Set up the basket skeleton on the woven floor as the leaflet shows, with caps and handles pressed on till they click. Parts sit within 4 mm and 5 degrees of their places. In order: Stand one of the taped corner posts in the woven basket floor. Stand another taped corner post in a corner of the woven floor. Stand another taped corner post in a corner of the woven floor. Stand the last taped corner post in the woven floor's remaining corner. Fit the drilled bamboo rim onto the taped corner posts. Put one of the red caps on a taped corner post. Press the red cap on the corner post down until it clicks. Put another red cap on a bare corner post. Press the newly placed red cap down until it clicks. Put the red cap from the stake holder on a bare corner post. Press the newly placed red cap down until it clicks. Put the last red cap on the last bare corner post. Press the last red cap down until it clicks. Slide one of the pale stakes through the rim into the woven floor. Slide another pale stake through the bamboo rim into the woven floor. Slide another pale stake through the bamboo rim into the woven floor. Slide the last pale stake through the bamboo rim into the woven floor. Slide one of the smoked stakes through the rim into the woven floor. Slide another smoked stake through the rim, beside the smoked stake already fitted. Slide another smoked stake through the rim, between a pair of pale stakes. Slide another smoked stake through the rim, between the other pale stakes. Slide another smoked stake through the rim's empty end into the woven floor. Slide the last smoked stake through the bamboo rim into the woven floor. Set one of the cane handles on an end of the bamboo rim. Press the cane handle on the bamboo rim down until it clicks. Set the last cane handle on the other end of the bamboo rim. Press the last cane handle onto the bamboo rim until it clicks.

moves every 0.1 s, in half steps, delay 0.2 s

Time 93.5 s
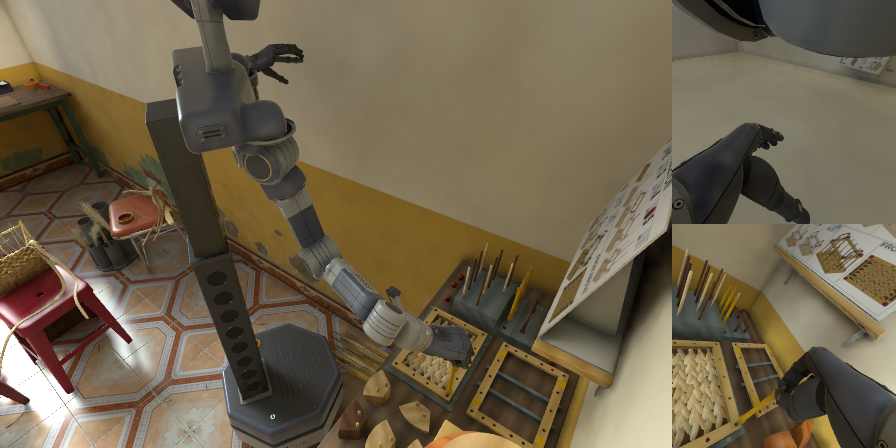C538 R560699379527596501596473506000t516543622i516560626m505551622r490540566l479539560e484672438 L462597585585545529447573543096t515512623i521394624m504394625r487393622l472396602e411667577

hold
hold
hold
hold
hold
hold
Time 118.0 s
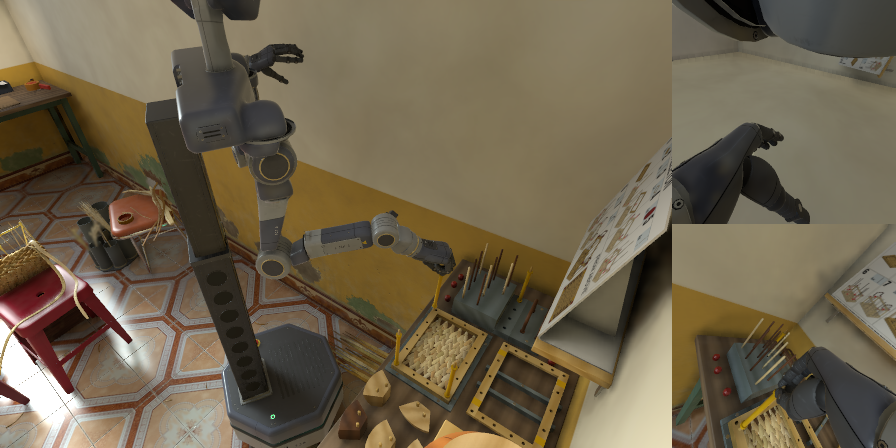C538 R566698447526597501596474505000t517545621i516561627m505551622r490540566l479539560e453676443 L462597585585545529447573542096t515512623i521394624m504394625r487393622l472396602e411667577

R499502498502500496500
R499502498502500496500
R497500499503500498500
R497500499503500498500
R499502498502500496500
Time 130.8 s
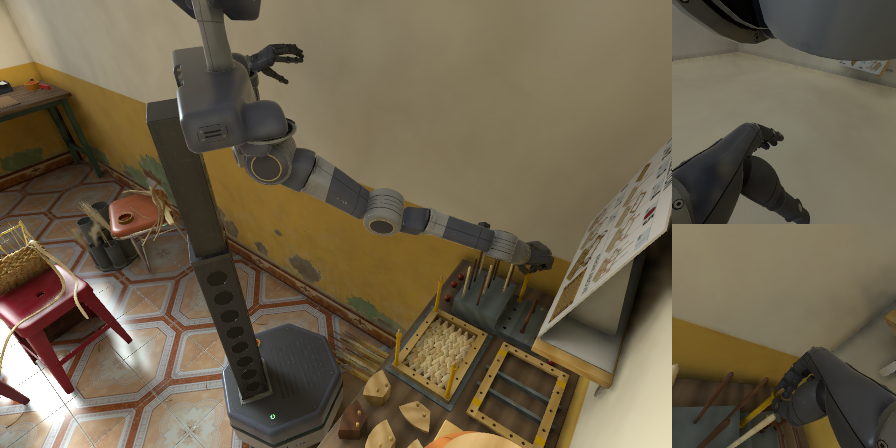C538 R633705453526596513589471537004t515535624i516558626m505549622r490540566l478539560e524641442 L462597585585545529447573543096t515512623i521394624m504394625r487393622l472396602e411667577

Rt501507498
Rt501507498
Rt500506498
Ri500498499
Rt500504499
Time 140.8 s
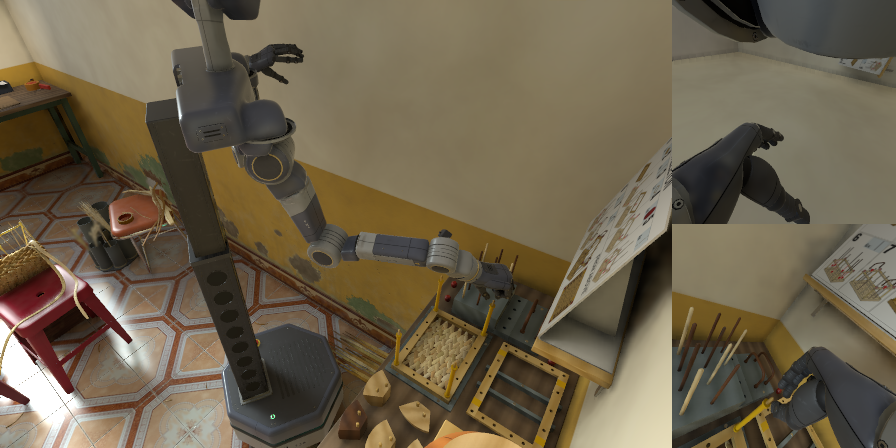C538 R597696423526596505596474504014t514526625i516560626m504550622r490540566l478539560e489671446 L462597585585545529447573543096t515512623i521394624m504394625r487393622l472396602e411666576

hold
Rt500499500i500502501
Rt500491501i500514502m500509503
Rt500477502i500528502m500525507
Rt501469500i503534500m500539506
Rt501473498i506529497m501546500
Rt501481496i505520496
Ri505510497m502518497
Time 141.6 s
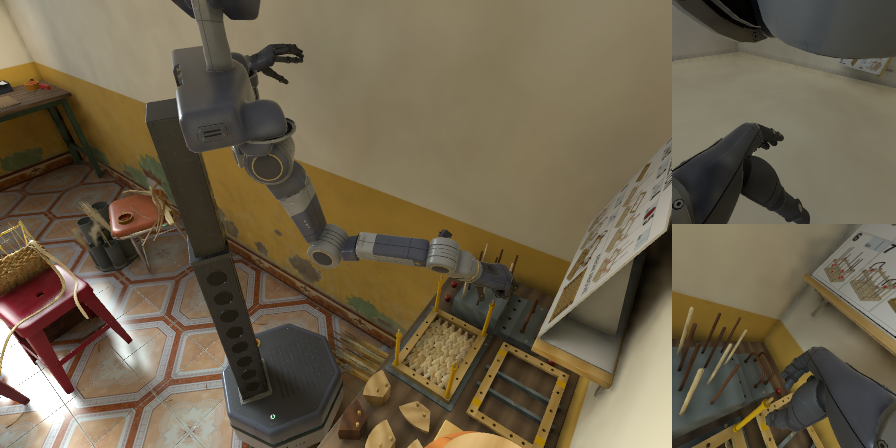C538 R597697423526596505596474504070t514501626i518591628m504581629r490540566l478539560e489671446 L462597585585545529447573543096t515512623i521394624m504394625r487393622l472396602e411666576

Ri503507498
hold
hold
hold
R497504476500512504500t500514502i500492501m500492500
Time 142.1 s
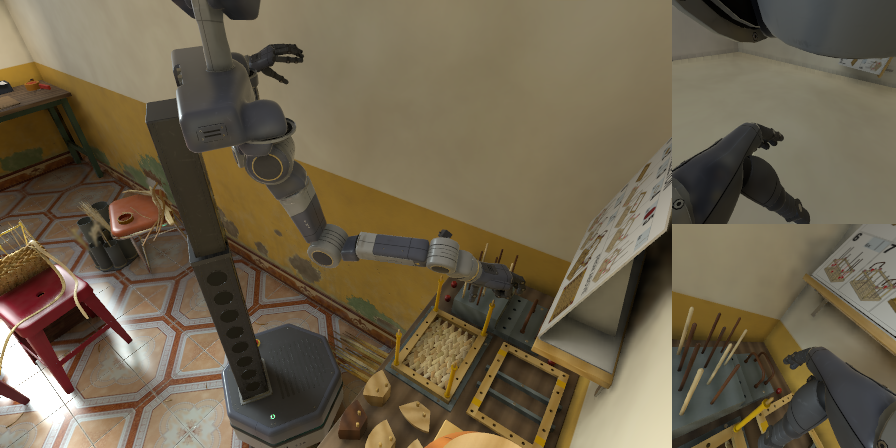C538 R597697423526596505596474504096t515487623i524606624m506606625r490540566l478539560e489671446 L462597585585545529447573543096t515512623i521394624m504394625r487393622l472396602e411666576

R493514452501524509500t500518502i500488501m500488500
R492530443503532512500i500487501m500489500
R493546445503534512500t500511500i500489500m500488500
R494556449501534513500t500511500i500489500m500488500
R492562450501536513500t500513500i500490500m500488500
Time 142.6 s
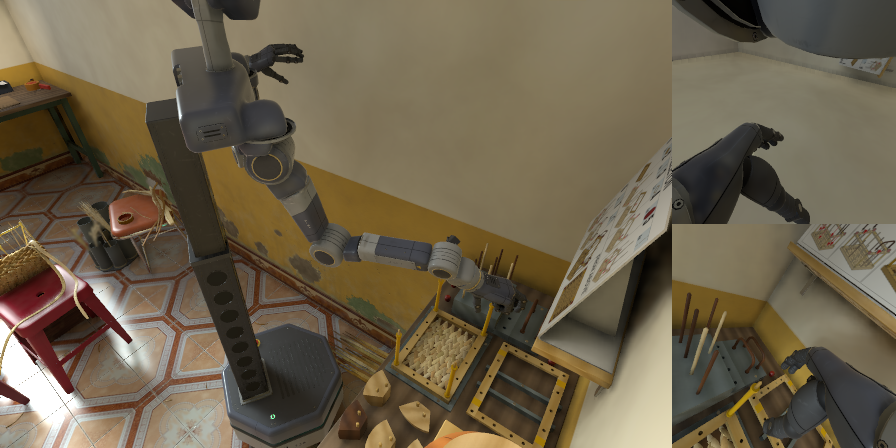C538 R595703412519598502597482482072t515505625i524591626m506593625r490540566l478539560e491670446 L462597585585545529447573543096t515512623i521394624m504394625r487393622l472396602e411666576

R493562452500536512500t500512500i500489500m500488500
R492562450500534512500t500508500i500489500m500488500
R494558449501534513500t500502499i500497499m500497499
R494554449501534513500t501513497i499493499m500493498r500500498l501500498
R494544457499528510500t500500499i500498500m500499500r500500501l501500500
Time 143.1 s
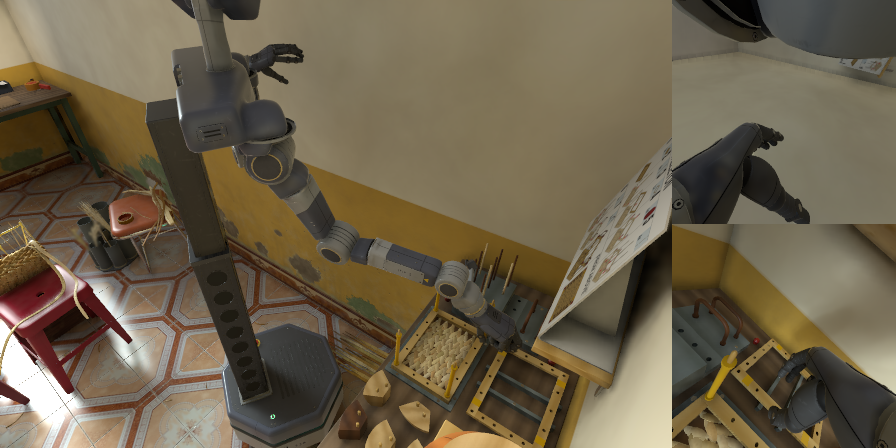C538 R593721398506600500587495451040t515520625i524575625m506575625r490540566l478539560e498666445 L462597585585545529447573543096t515512623i521394624m504394625r487393622l472396602e411666576

R493534462500522507500t501511498i499492499m500492499r500500499l500500499
R496518479500514504500t499495501i501499500m500499501r500500501l500500501
Rt500505500i500497500m500497500r500500499l500501500
R497498499t499494502i501502501m500502501r500500501l500500501
Rt500496501
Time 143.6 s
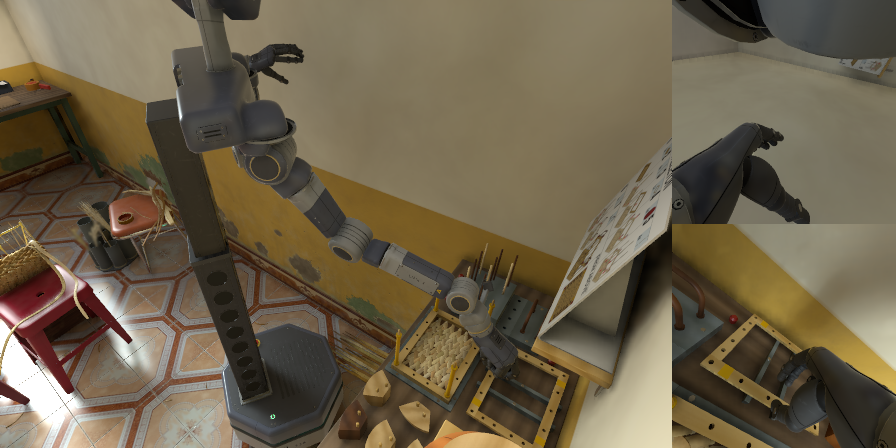C538 R592729391500600500577500436030t515525624i524571625m506571625r490540566l479539559e504663442 L462597585585545529447573543096t515512623i521394624m504394625r487393622l472396602e411666576

Ri500502500
hold
hold
hold
R497518499
R497536499499498498500
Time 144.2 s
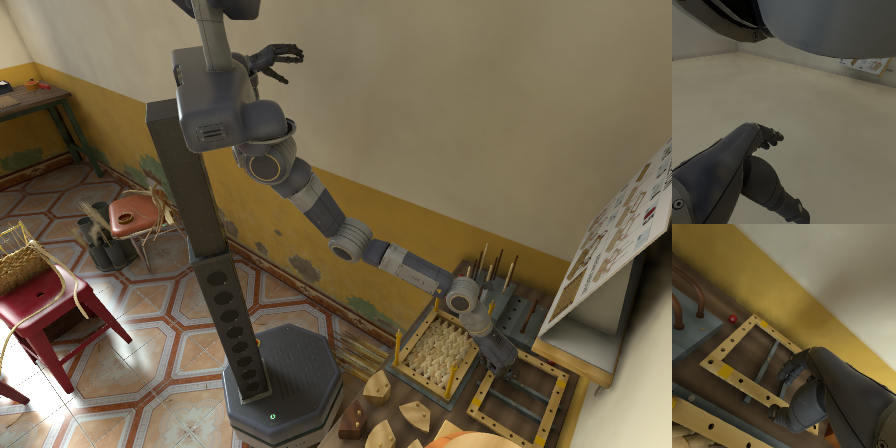C538 R592729391500600500577500437036t515521625i524572625m506572625r490540566l478539560e504663442 L462597585585545529447573543096t515512623i521394624m504394625r487393622l472396602e411666576

R497540499
R497534499
R497526499
R498520501
R498510501
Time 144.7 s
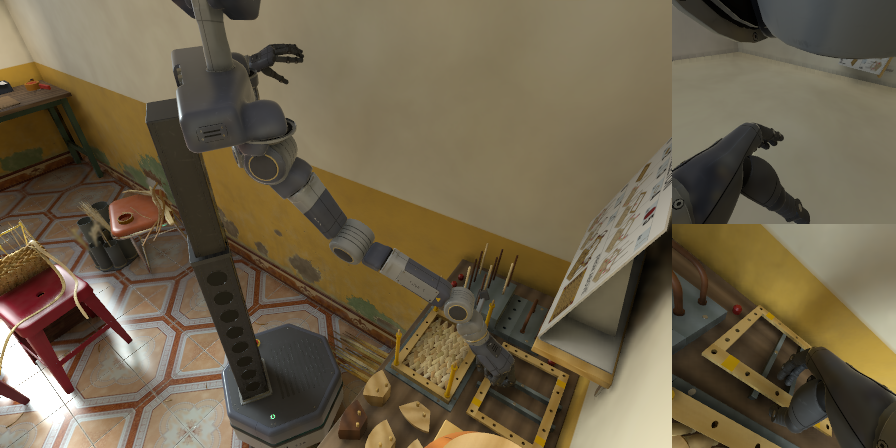C538 R592738390500600500578500437036t515521625i524572625m506572625r490540566l478539560e505662439 L462597585585545529447573543096t515512623i521394624m504394625r487393622l472396602e411666576

R497502499
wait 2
Rt500510500i500492500m500492500
Rt500513500i500489500m500488500
Rt500512500i500488500m500488500
Rt500503499i500499500m500498499
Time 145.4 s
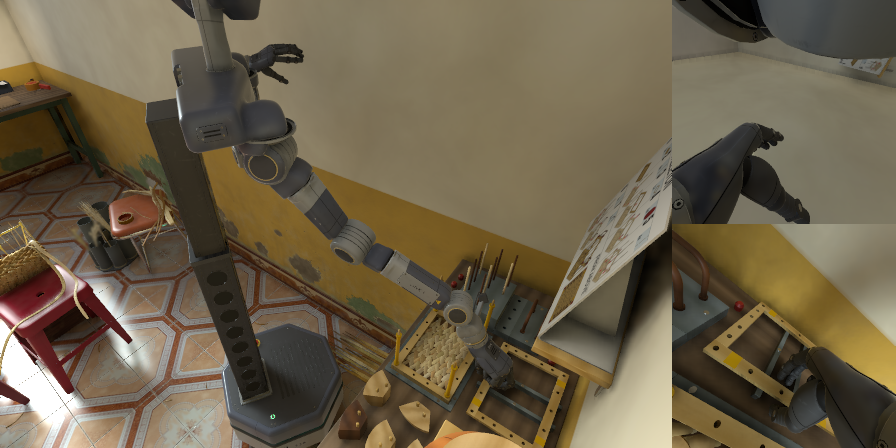C538 R592740391500600499578499437028t515526625i524569625m506568626r490540566l478539560e505661439 L462597585585545529447573543096t515512623i521394624m504394625r487393622l472396602e411666576

Rt501509497i499498499m500497498r500500498l501500498
Rt502517493i499495497m500494496r500500497
Rt502520493i499491497m500491496l501501497
Rt502518494r500500497
R497490499499500498500t501518494i498490497m499490496r500500497l501500497
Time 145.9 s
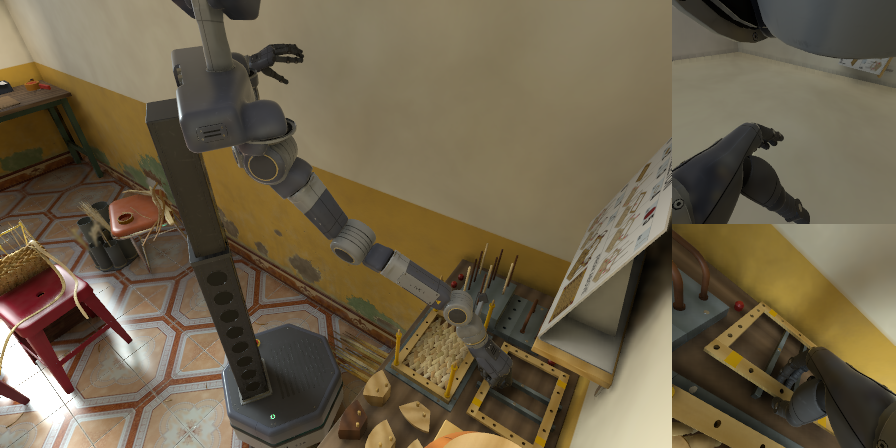C538 R592740391500600499578499437015t515533624i524563625m506563625r490540564l479539558e505661439 L462597585585545529447573543096t515512623i521394624m504394625r487393622l472396602e411666576

R497474499495500496500r500500497l500500498
R497454499495500496500r500500497l500500498
R498432501495500496500t502518494i499490497r500500497l500500498
R498414501
R498404501497500499500r500501497l500501498
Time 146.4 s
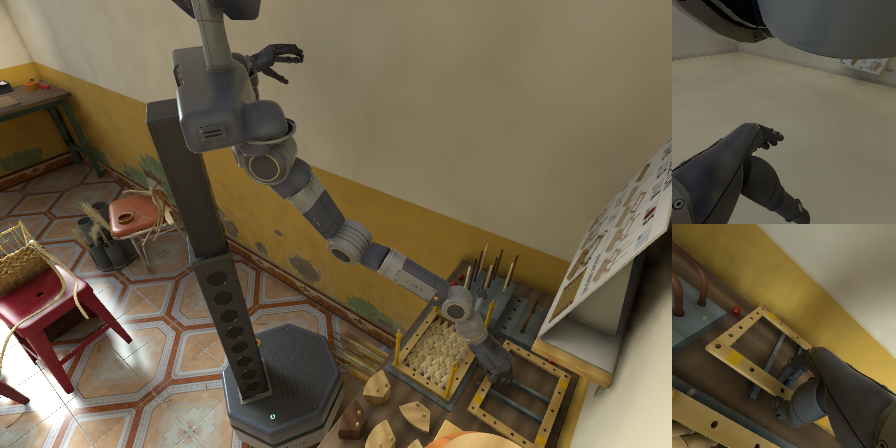C538 R592733390503600497578496437015t515533624i523563625m506563625r490540560l479540555e501664443 L462597585585545529447573543096t515512623i521394624m504394625r487393622l472396602e411666576

R500398500499500498500
R497398499499500498500e507496515
R490404504r500501499l500501499e505498516
R481410515499500498500e496502517
R463432531
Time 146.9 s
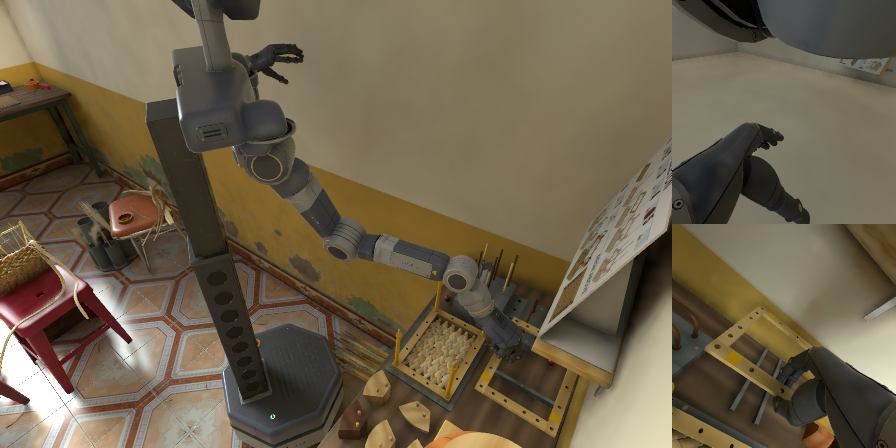C538 R591704391504600494578493437015t515533624i523563625m506563625r490541557l478541552e500665447 L462597585585545529447573543096t515512623i521394624m504394625r487393622l472396602e411667577

R437468547r499501499l500501499
R420494558
R418500561
R421500562
R421502562
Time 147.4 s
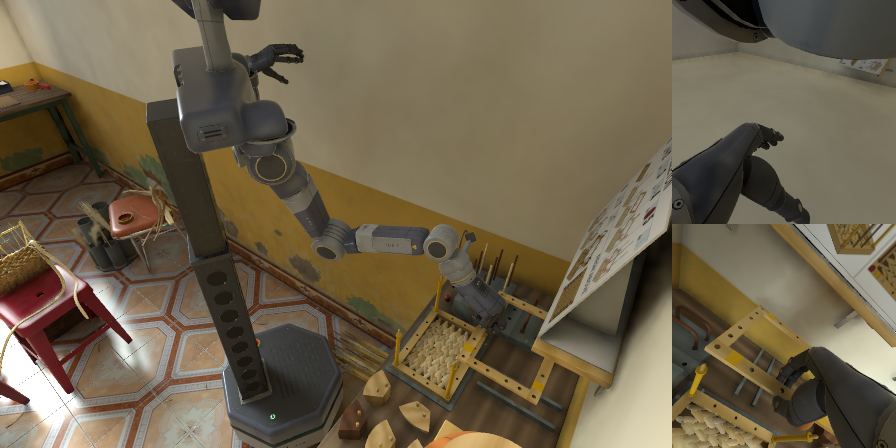C538 R577695403506600494578492437015t515533624i523563625m506563625r490542556l478542551e484672452 L462597585585545529447573543096t515512623i521394624m504394625r487393622l472396602e411667577

R420502560
R420502560
R430508554
R446518541
R466520524
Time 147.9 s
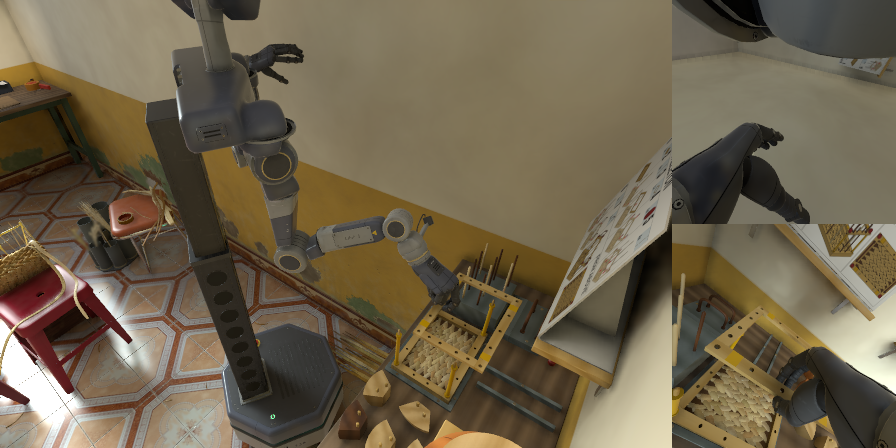C538 R556695420506600494578492437015t515533624i523563625m506563625r490542556l478542551e458676445 L462597585585545529447573543096t515512623i521394624m504394625r487393622l472396602e411667577

R485512507
hold
hold
hold
hold
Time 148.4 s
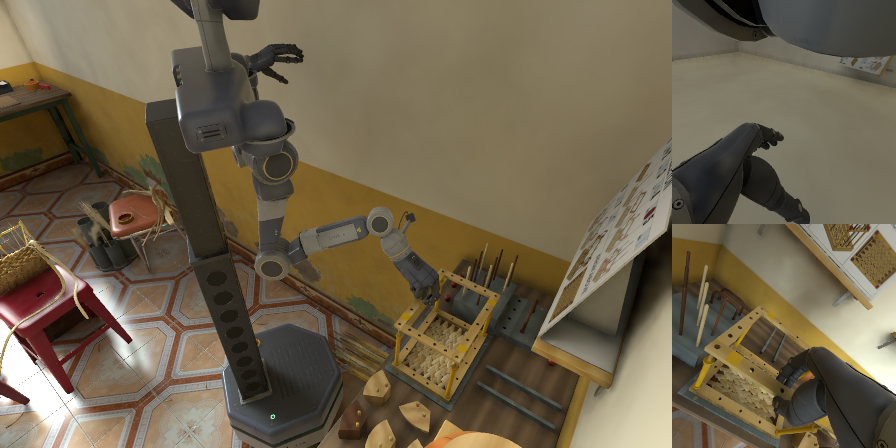C538 R550698424505600494578492437015t515533624i523563625m506563625r490542556l478542551e453676442 L462597585585545529447573543096t515512623i521394624m504394625r487393622l472396602e411667577

hold
hold
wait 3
R498504501499498498500
R497508502
R497508502499500498500
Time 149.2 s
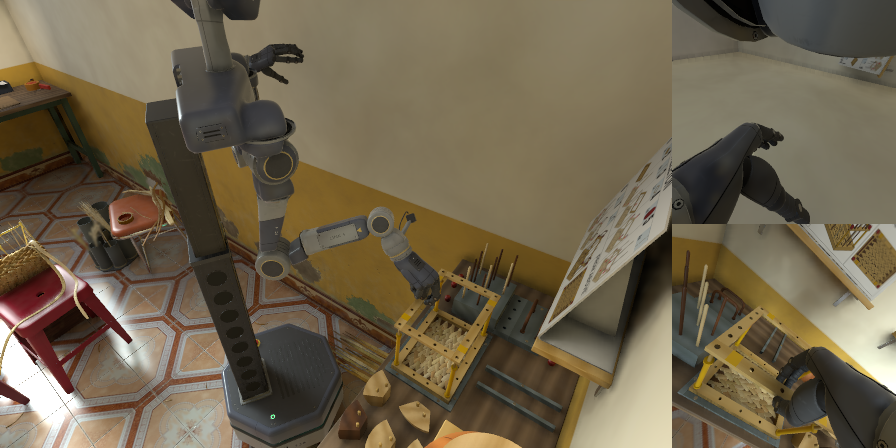C538 R550698425505600494578492438015t515533624i523563625m506563625r490542556l478542551e452676442 L462597585585545529447573543096t515512623i521394624m504394625r487393622l472396602e411667577

R497508499
R497506499t501517494m500489495r500501500
hold
hold
hold
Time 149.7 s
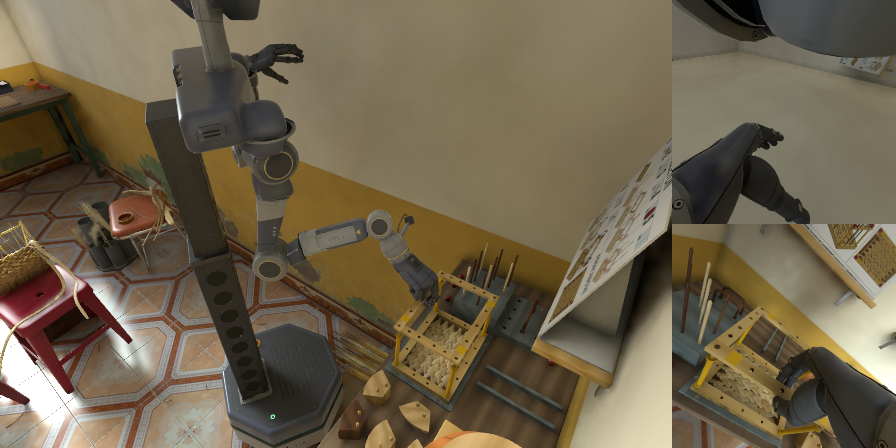C538 R550700425506600493578491438015t515533624i523563625m507563625r490543556l478542551e451675441 L462597585585545529447573543096t515512623i521394624m504394625r487393622l472396602e411667577

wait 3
R499498498501500497500
R499496498503500498500
R498496497503502498500
hold
hold
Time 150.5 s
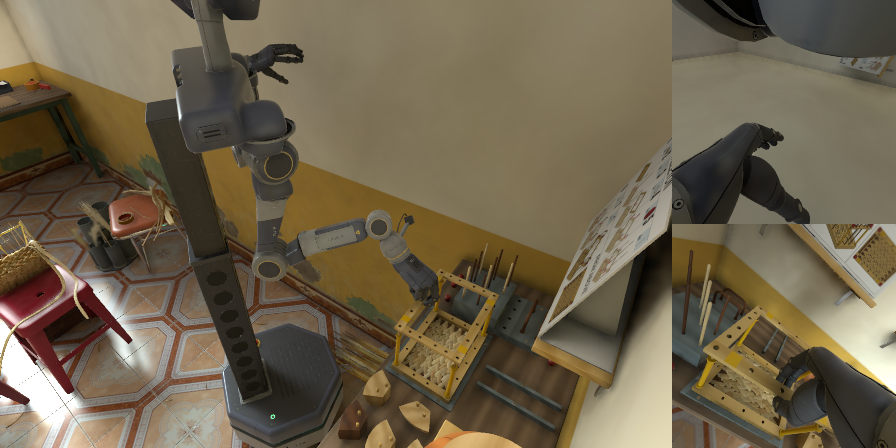C538 R550700425507600495577492437015t515533624i523563625m507563625r490543556l478542551e451675441 L462597585585545529447573543096t515512623i521394624m504394625r487393622l472396602e411667577

hold
hold
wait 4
R499504498
R499508498
R497510499
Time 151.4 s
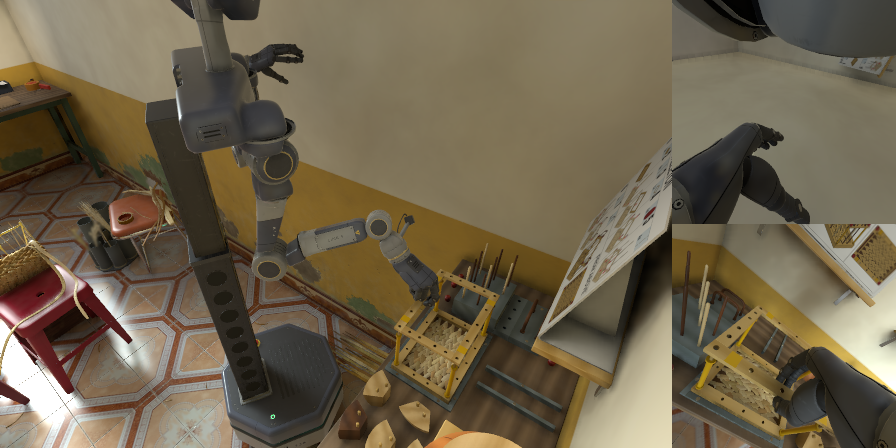C538 R550700425507600495577491437015t515533624i523563625m507563625r490543556l478542551e451675441 L462597585585545529447573543096t515512623i521394624m504394625r487393622l472396602e411667577

R497510499
R499512498
R499512498
R497516499
R497516499t502517495
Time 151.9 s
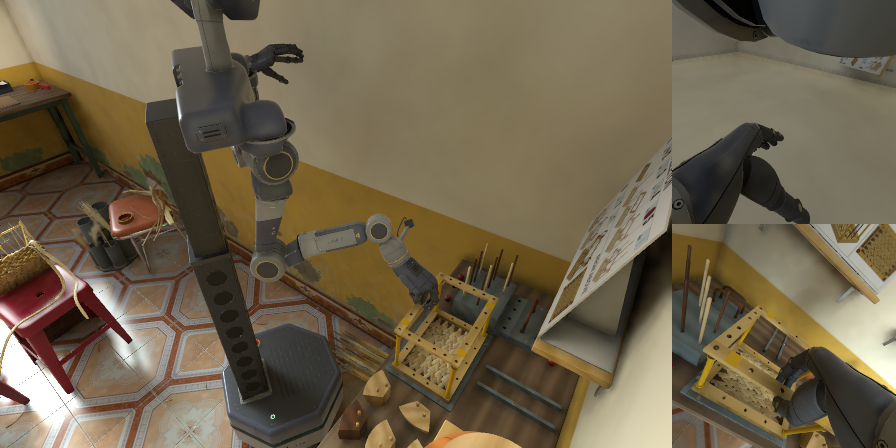C538 R550704425507600495577491437015t515533624i523563625m507563625r490543556l478542551e450675440 L462597585585545529447573543096t515512623i521394624m504394625r487393622l472396602e411667577

R499510498
hold
hold
hold
hold
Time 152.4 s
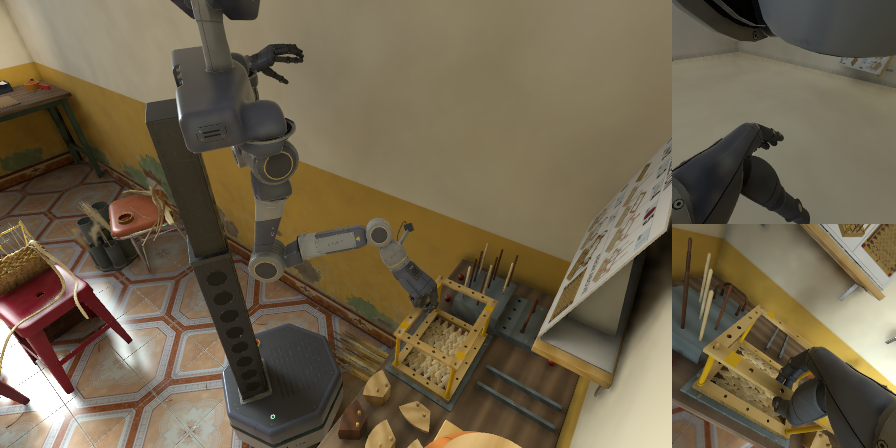C538 R550706425507600495577491437015t515533624i523563625m507563625r490543556l478542551e449675440 L462597585585545529447573543096t515512623i521394624m504394625r487393622l472396602e411667577

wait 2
Rt501509498i499495499m499495498
Rt499500500i500499500m500499500
Rt500499500i500502500m500502500
Rt500498500i500503500m500503500
Rt500497500i500504500m500504500
Rt500492500i500507500m500507500r500499502l500499501
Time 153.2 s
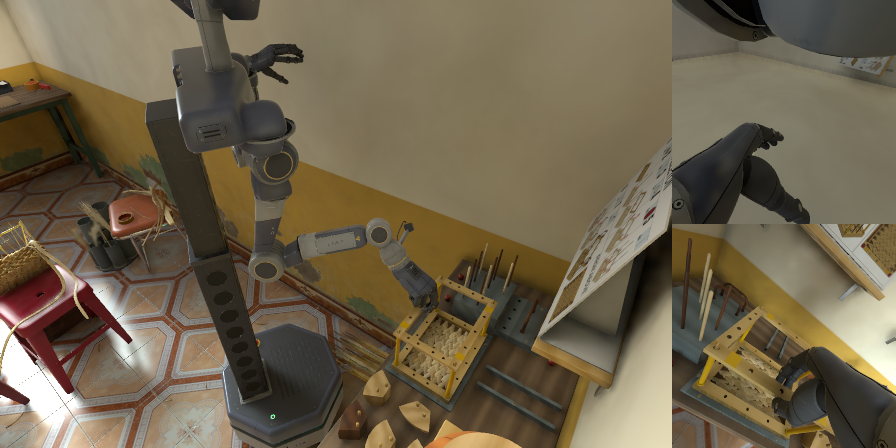C538 R550706425507600495577491437019t515531624i524565625m507565625r490543556l478542551e449675440 L462597585585545529447573543096t515512623i521394624m504394625r487393622l472396602e411667577

Ri500505500m500505500r500497503l501498505
Rr500498506l500499503
Rr500499504l501498505
Rl500500503
R497494499r500501504
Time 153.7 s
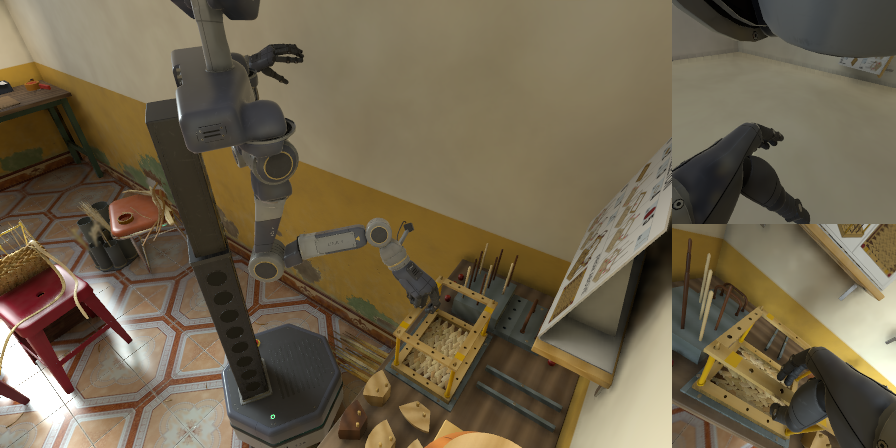C538 R550706425507600495577491437033t515523624i523571625m506571625r490540561l478540555e449675440 L462597585585545529447573543096t515512623i521394624m504394625r487393622l472396602e411667577

R497484499l500500502
R499478498r500500502
R499478498r500500502
R499484498l501500501
R499492498r500499501
